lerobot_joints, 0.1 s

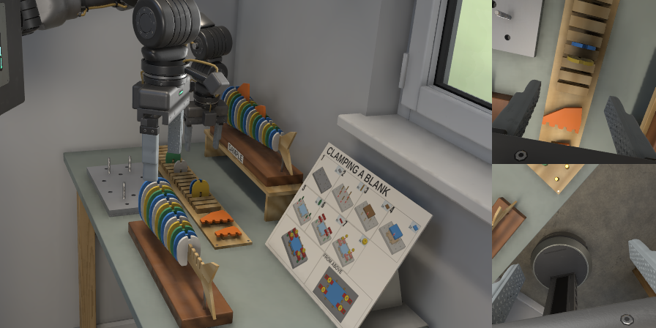R joints 129 21 -129 85 -71 38 147, 580 -251 443, 0 0 -100, 0 -100 0, 110. L joints 104 57 -129 97 -70 2 71, 457 506 187, -7 11 -99, 84 55 0, 68. Torso joints 834. Base. Camera 870 -1209 835, -16 92 -37, 98 19 7
{"right_j1.pos": 129.1, "right_j2.pos": 21.1, "right_j3.pos": -128.8, "right_j4.pos": 84.7, "right_j5.pos": -71.2, "right_j6.pos": 37.9, "right_j7.pos": 147.4, "right_grip.pos": 100, "left_j1.pos": 104.4, "left_j2.pos": 57.4, "left_j3.pos": -129.4, "left_j4.pos": 97.1, "left_j5.pos": -69.6, "left_j6.pos": 1.8, "left_j7.pos": 71.0, "left_grip.pos": 62, "t1.pos": 833.7, "forward.pos": 0.0, "left.pos": 0.0, "turn_left.pos": 0.0}

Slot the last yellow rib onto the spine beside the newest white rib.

{"right_j1.pos": 128.9, "right_j2.pos": 21.0, "right_j3.pos": -128.8, "right_j4.pos": 84.6, "right_j5.pos": -71.2, "right_j6.pos": 37.9, "right_j7.pos": 147.4, "right_grip.pos": 100, "left_j1.pos": 97.1, "left_j2.pos": 58.6, "left_j3.pos": -127.3, "left_j4.pos": 91.7, "left_j5.pos": -66.2, "left_j6.pos": -0.6, "left_j7.pos": 65.9, "left_grip.pos": 62, "t1.pos": 834.4, "forward.pos": -0.2, "left.pos": 0.1, "turn_left.pos": 0.0}
